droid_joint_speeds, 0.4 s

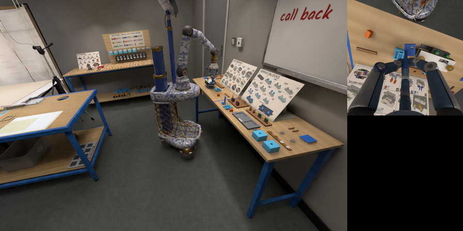R joints -41 7 -14 126 2 46 -74, 364 157 874, 1 1 -100, -16 99 0, 5, tips 0 -9 147, 11 6 146, -8 5 146. Torso joints 430. Base. Camera 321 -1417 1392, -23 82 -53, 97 21 -9

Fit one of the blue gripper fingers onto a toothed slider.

[-0.40, 0.14, 0.25, -0.47, -0.05, 0.35, 1.21, 1.00, 0.000, 0.000, 0.000, 0.000, 0.000, 0.000, 0.000, 0.000, 0.000, 0.000, 0.000, 0.000, 0.000]
